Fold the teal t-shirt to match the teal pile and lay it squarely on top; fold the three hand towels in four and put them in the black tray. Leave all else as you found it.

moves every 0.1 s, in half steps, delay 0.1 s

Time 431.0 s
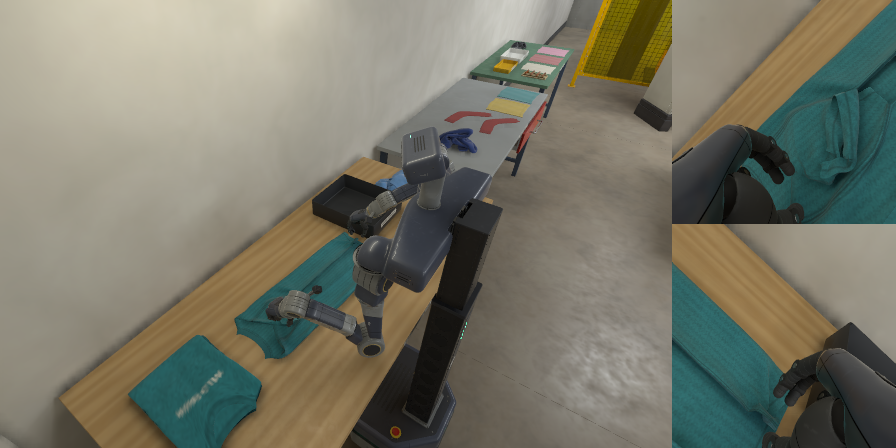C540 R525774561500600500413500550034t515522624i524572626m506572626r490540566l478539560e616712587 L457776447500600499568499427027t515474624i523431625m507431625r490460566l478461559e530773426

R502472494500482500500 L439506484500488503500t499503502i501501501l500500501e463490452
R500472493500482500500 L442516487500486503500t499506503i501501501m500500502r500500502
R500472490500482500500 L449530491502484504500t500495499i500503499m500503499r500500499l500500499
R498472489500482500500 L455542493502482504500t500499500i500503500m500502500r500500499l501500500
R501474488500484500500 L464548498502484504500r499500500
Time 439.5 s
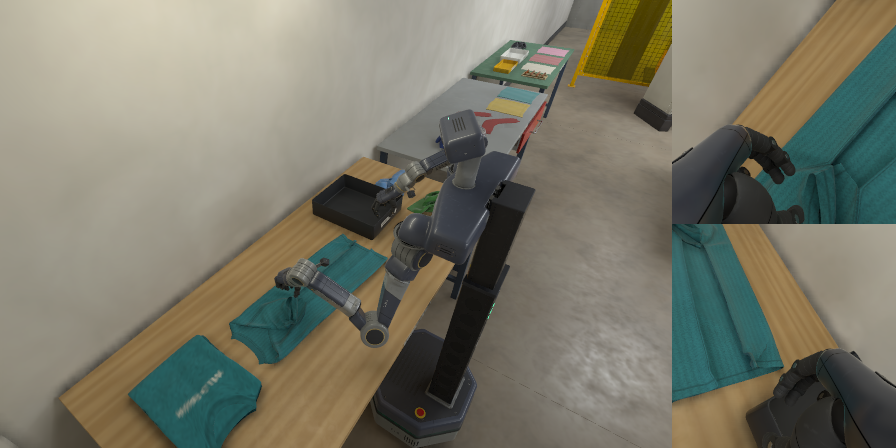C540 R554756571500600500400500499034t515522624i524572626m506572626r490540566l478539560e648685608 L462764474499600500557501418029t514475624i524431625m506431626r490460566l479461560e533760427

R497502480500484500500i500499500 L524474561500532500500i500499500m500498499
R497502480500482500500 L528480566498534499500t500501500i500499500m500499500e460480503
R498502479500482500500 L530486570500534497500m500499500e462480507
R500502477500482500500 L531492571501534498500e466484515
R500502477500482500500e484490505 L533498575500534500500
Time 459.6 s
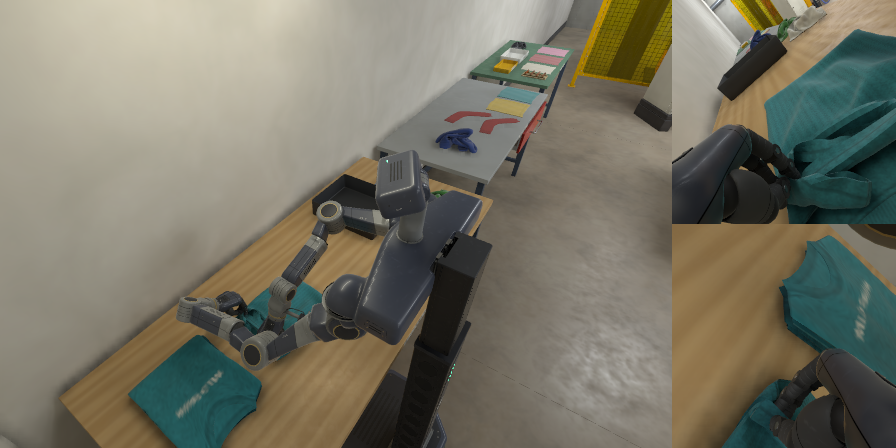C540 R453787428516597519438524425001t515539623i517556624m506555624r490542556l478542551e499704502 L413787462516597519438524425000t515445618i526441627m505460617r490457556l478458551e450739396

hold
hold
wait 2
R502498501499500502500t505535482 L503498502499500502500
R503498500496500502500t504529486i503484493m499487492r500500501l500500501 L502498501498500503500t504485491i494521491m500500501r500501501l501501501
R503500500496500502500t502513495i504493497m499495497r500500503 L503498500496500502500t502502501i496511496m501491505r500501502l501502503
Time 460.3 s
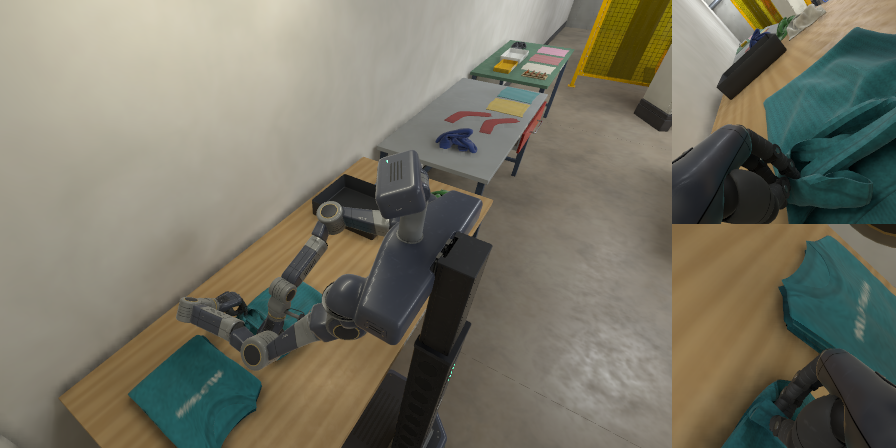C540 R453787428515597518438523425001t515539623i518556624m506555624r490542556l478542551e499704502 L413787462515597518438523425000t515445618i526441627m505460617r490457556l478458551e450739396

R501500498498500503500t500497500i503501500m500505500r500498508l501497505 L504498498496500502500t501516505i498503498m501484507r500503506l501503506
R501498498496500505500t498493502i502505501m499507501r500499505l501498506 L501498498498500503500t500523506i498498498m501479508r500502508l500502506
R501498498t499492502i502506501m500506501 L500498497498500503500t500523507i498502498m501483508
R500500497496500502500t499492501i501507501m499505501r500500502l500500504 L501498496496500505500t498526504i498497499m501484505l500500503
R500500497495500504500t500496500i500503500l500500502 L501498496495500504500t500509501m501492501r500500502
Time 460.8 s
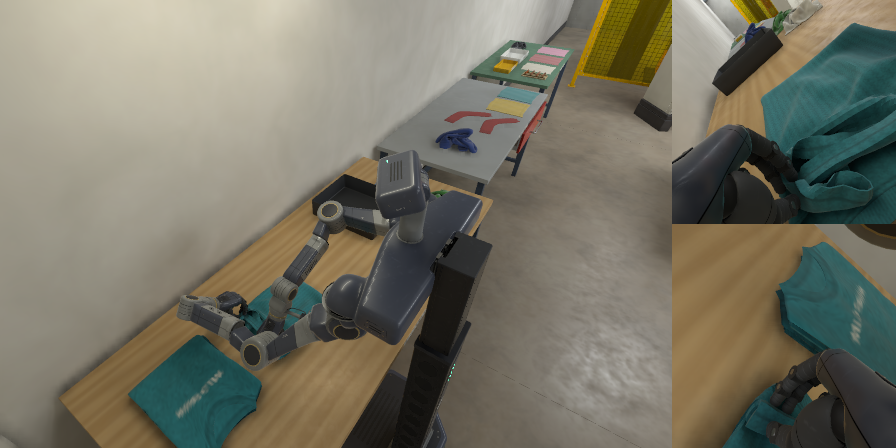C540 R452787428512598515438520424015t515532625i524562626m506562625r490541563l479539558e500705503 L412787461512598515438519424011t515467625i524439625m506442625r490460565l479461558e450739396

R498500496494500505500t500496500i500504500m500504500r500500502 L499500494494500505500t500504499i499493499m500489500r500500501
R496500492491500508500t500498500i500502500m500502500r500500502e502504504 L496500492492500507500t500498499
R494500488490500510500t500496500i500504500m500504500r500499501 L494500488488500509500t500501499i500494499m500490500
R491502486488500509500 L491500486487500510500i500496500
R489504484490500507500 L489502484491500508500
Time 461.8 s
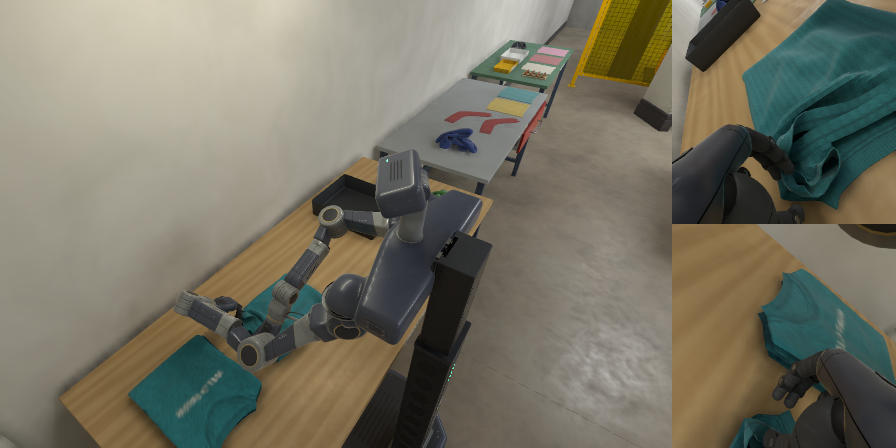C540 R446788420500600500436500423029t515524625i524569626m506569626r490540566l479539559e501710503 L406788454500600500436500423033t515475624i523429626m506426626r490460566l479461560e449737393

R498496493 L498496493t500495499i500503499m500503498r500500499l500500499
R500494497t500499500i500501500m500501500 L501492496t500501501i501500500m500502500r500499500l501500500
R501488498 L501488498501500498500r500499500l501500500
R501484498503500500500t500499500i500501500m500502500e497486498 L501484498t500504501m500500501r500500501
R501480498e495482496 L503480500503500500500t500502500i500499500
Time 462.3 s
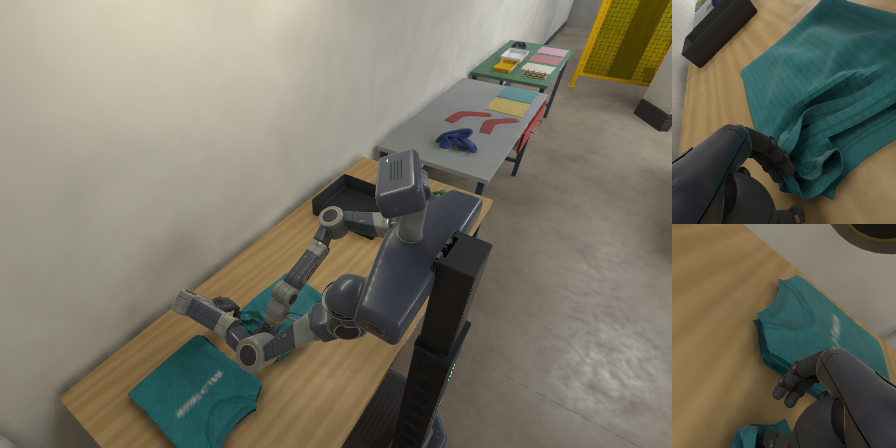C540 R445786418498600498436497423031t515524625i524570626m506570626r490540566l479539559e501711503 L404787452499600498436498423031t515476625i524430625m506429625r490459566l479461559e448736393

R501476498t500498500i500501500e495486496 L503476500t500502500m500499500
R503472500501500498500i500501500 L501472498501500498500
R503470500i500502500m500501500 L501470498t500501500i500499500
R503470500501500498500i500501500 L503468500m500499500e491486496
R502470501 L504468501501500498500e491486496
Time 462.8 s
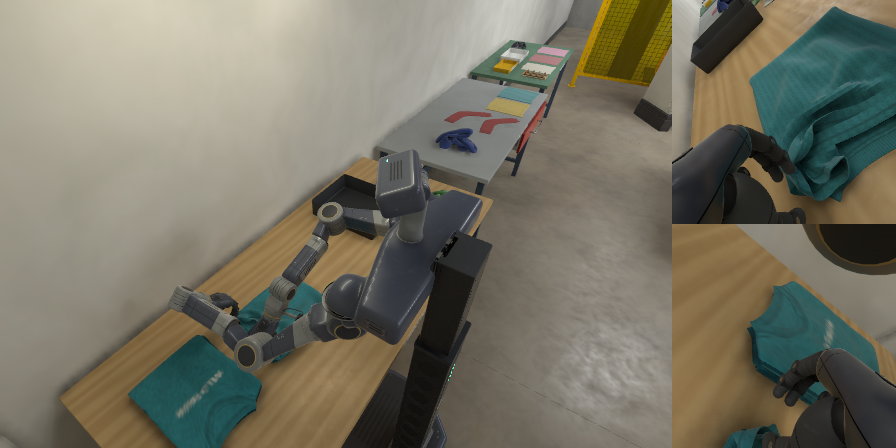C540 R445780418500600499437499423034t514522625i524572626m506572626r490540566l479539559e500706503 L404780452499600499436499423034t515478625i524429625m506428626r490460566l479461560e447735392

R503480500 L503480500
R503492500 L503492500
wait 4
R504498501
hold
R504498501
hold
hold
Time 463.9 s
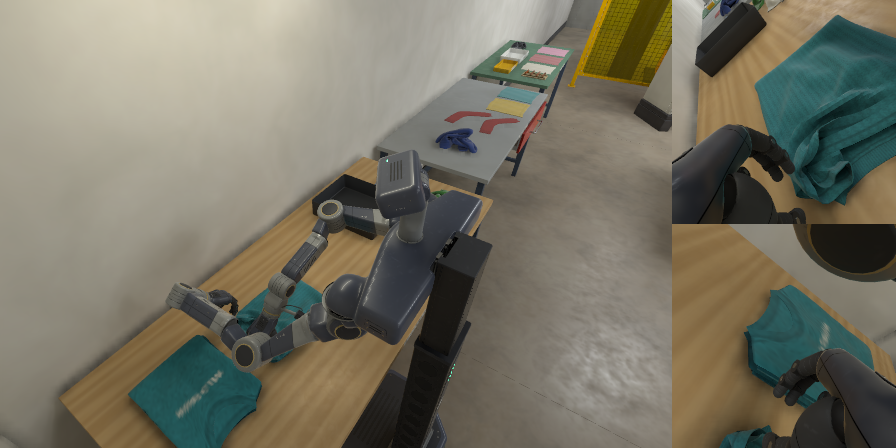C540 R445776418500600500436500423035t514522625i524572626m506572626r490540566l479539559e500704503 L404776452500600500436500423035t515478625i524429625m506428626r490460566l479461560e446733391

R515484516500504500500t501499500i500501500 L504482501500494500500t500501500i500499500
R527468533500506500500m500501500e511470538 L504466501500490500500t500502500i500498500m500499500
R533460540500508500500t500499500e513462542 L506458502500488500500
R536460542500510500500t500498500i500501500m500502500e518460546 L508458503499486502500m500499500
R537460548500510500500 L506458502500484500500
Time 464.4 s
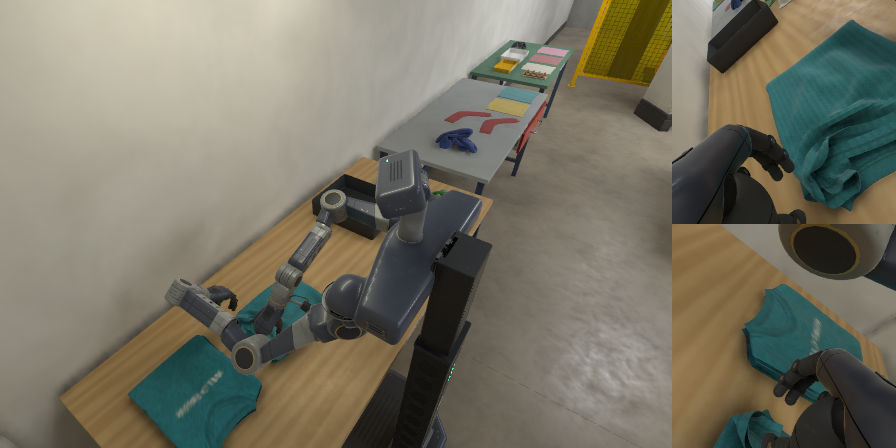C540 R450770425500600500432500426037t515521625i524573626m506573626r490540566l479539559e502698510 L405770452500600500443500418038t515479625i524427625m506427626r490460566l479461560e446733389

R537458551500510500500t500498500i500502500 L506456505500484500500t500502500i500499500m500498500
R540464553501510498500 L508462506500484500500
R542468557501510498500m500501500e535472549 L510468507500484500500i500498500
R544476561500510500500t500499500e543468553 L512478507500482500500
R545482564500512500500i500501500 L512486507500478500500
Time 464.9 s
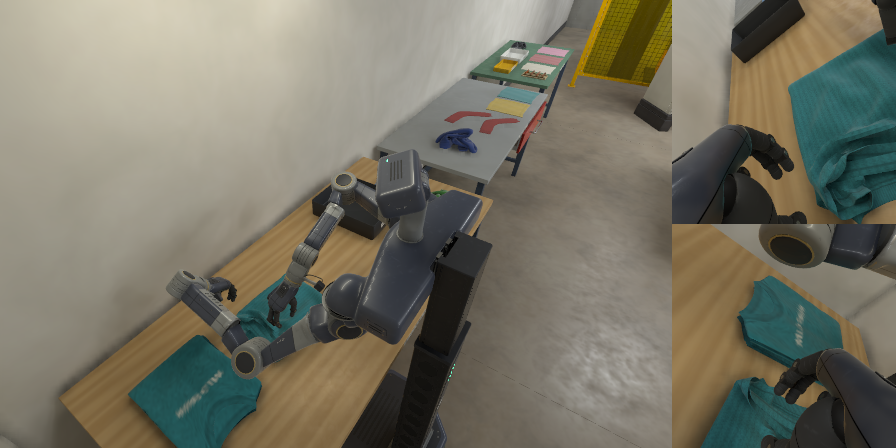C540 R459760438500600500426500433040t515519625i524575626m506574626r490540566l479539559e511689525 L406760453500600500455500411041t515481625i524425625m506425626r490460566l479461560e447733386

R545486569501512498500 L514490511500476500500
R544488574501512498500t500499500m500501500 L516492515502474501500t500501500m500499500
R545490579500512500500e570482553 L520494517500472500500
R544492584500512500500e580478553 L522494521500472500500i500499500
R542492587501512498500e585480547 L526494525500472500500
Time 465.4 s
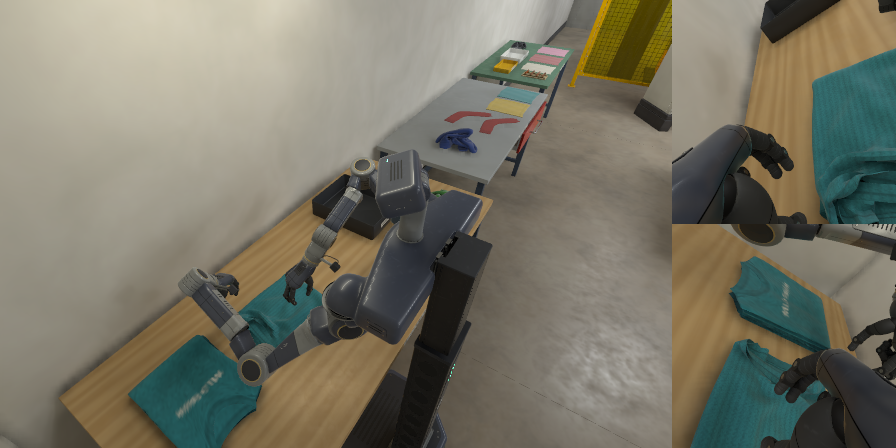C540 R473756460499600500418499443043t515518625i524576626m506576626r490540566l479539559e528683541 L410757457500600500480500402043t514482625i524424625m506424626r490460566l479461560e450738384

R541492591501512498500t500499500i500501500m500501500e595484544 L529494527500470500500t501501500m500499500
R540494593500512500500e601482536 L530496530500470500500
R537494593500514500500t500499500e601480526 L533496533502472501500t500501500
R536494595501514498500e605506524 L536496535499472502500t500501500
R534494594501514498500t500499500i500501500e606524520 L537496538500470500500t500501500i500499500
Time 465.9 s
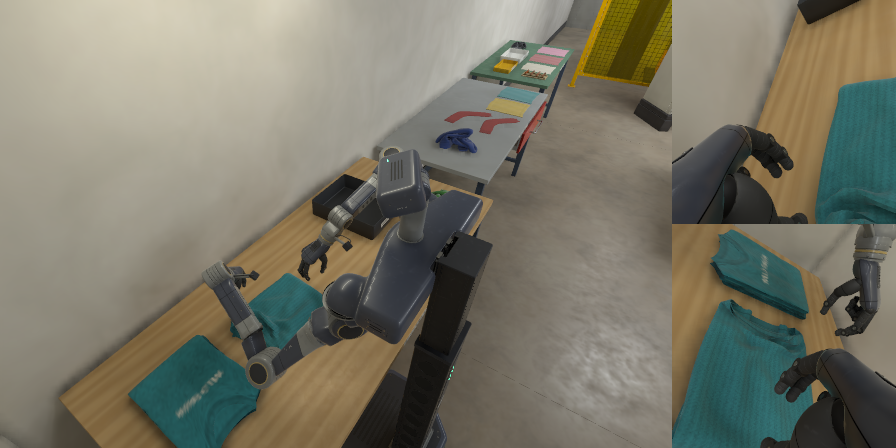C540 R483754486499600500411499454044t515517625i524577626m506577626r490540566l479539559e555678551 L418756465500600500508500400044t515483625i524424625m506423626r490460566l479461560e455744385

R532498594500512500500e601518509 L538498539500470500500
R528498592500512500500m500501500e593508500 L539500537500470500500t500501500m500499500
R525498589501514498500e575510494 L539498537500468500500
R522500587501514498500t500499500i500501500e566512492 L541498539500468500500t500501500i500499500
R519500587500512500500e557516491 L544500541500468500500
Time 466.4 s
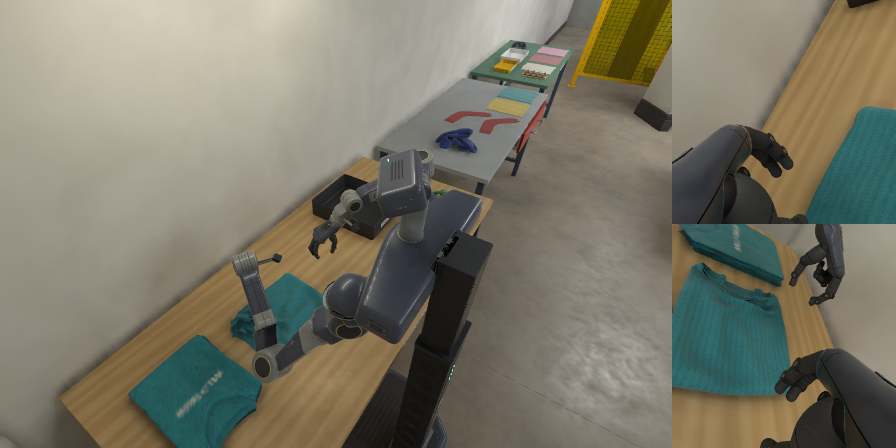C540 R491754509500600500407500464046t515516625i524577626m506577626r490540566l479539559e582682553 L427756475500600500534500406046t515484625i524423625m506422626r490460566l479461560e457747390

R514500588500512500500t500499500m500501500e546518492 L549500545500466500500t500501500m500499500
R509500587500512500500 L555498547502466501500
R505502586501512498500t500499500i500501500 L558500549500466500500t500501500i499499500
R502502584501512498500 L559500552500468500500e496490562
R497500583502512501500m500501500e503514500 L560498553500468500500t500501500i500499500m500499500e498484566
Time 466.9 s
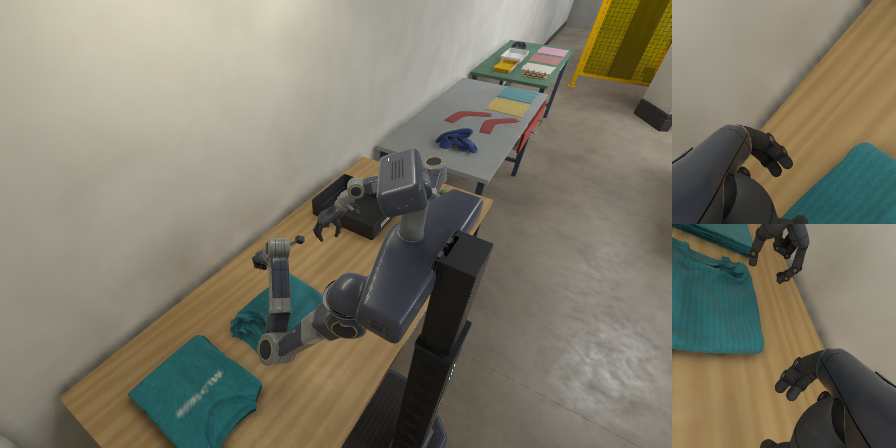C540 R494754534500600499403500476048t514515625i524578626m506578626r490540566l479539559e595688551 L441756488500600500562500422048t515485625i524422625m506421626r490460566l479461560e459748402

R494502581502512501500t501499500e496512502 L561498551500470500500e506484572
R491502578500512500500i500501500e488514506 L561498551500470500500t500501500i500499500e513484575
R489502574500510500500 L563500550500472500500e518482576
R488502572503510500500t500499500 L561498549502474501500e522478574
R489502567503510500500 L557498548502474501500
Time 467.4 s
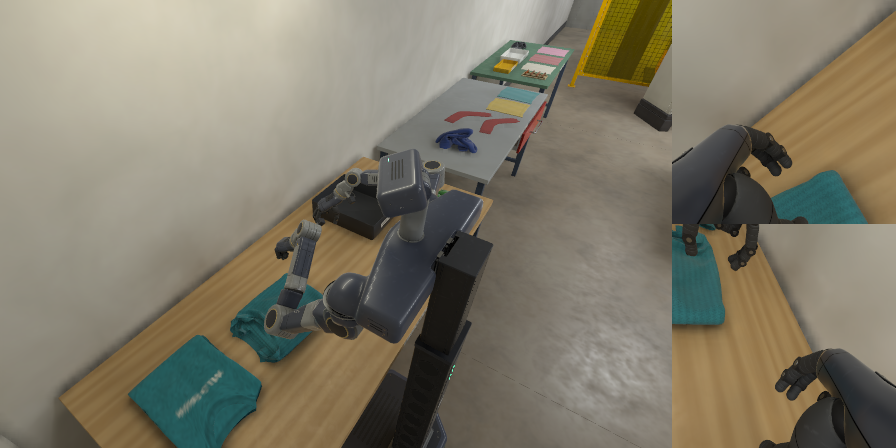C540 R492755557500600499401499486050t515514625i524579626m506579626r490540566l479539559e594692551 L458756503500600500582500443050t515486625i524421625m506421626r490460566l479461560e461744422

R487502563500510500500m500501500 L556498545500476500500t500501500i500499500m500499500
R488502559500508500500 L553498543500478500500
R488502549502508501500 L547500538500482500500
R494500528 L527500521500490500500
L509498504
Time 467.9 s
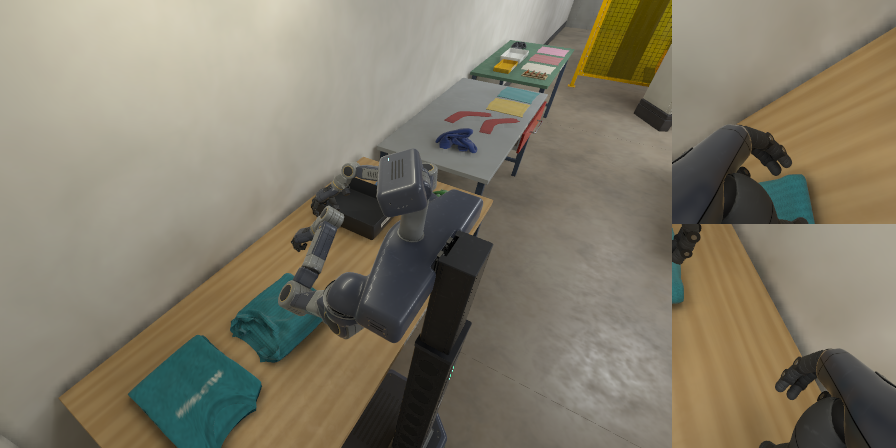C540 R489757576500600499400499495051t515514625i524580626m506580626r490540566l479539559e588696553 L474756517500600499593500463052t515487625i523420625m506420626r490460566l479461560e471738440

L501498496
hold
hold
hold
R500500497 L500500497
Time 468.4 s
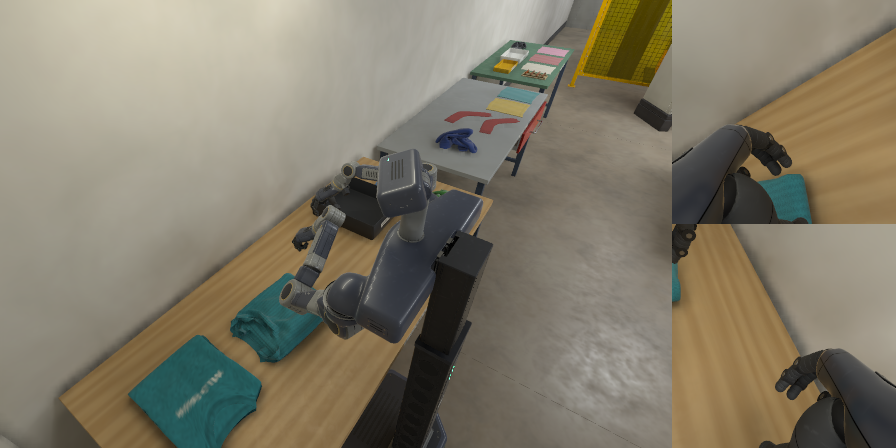C540 R489756576499600500400499495051t515514625i524580626m506580626r490540566l479539559e587696553 L474756517500600500593500463052t515487625i523420625m506420626r490460566l479461560e471737441

R498498496 L498500496
hold
hold
hold
hold
B498497505
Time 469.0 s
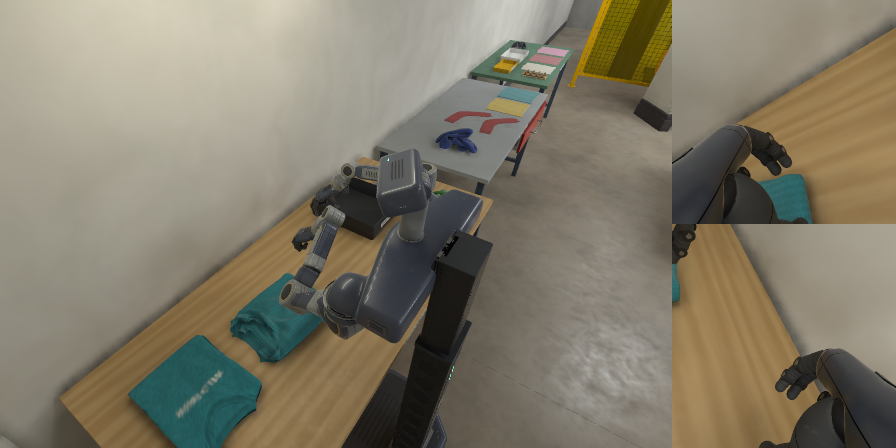C540 R489756576499600500400499496051t515514625i524580626m506580626r490540566l479539559e587696553 L474757517500600500593500463052t515487625i523420625m506420626r490460566l479461560e471737441

B494492513
B490487523
R505498496500500500500 B486482531
B482477539
B478472548
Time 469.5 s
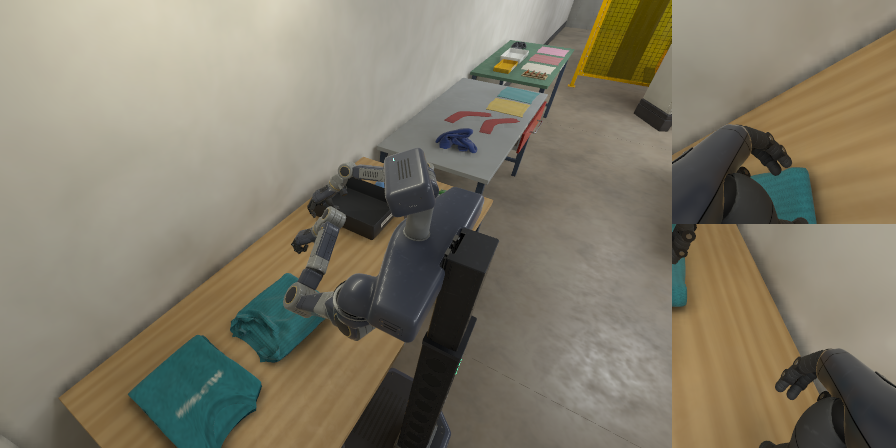C540 R486757574500600500400500490051t515514625i524580626m506580626r490540566l479539559e585697557 L474757514500600499595500468052t515487625i523420625m506420626r490460566l479461560e477737438

R501498498 B476467555
B474463561
L501500498 B472460567
B469457571
B468455575
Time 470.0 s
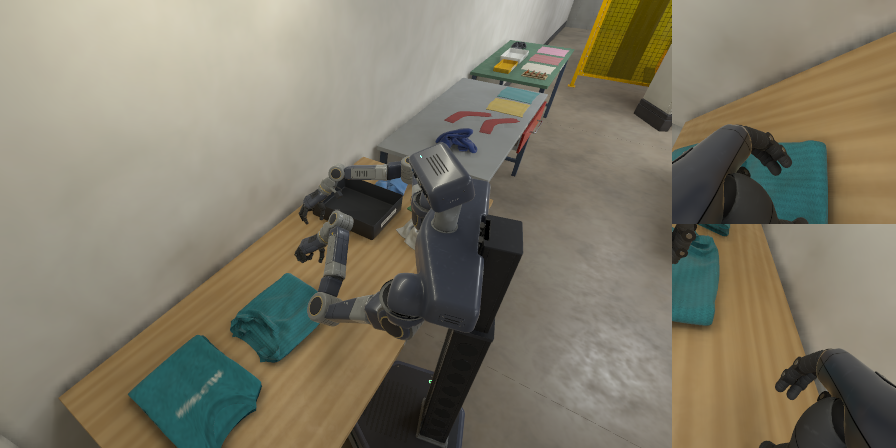C540 R476757563500600500405500468051t515514625i524580626m506580626r490540566l479539559e577697569 L479757502500600499600500491052t515487625i523420625m506420626r490460566l479461560e498737429

B467453578
B467452579
B467452579
B467453578
B468454577
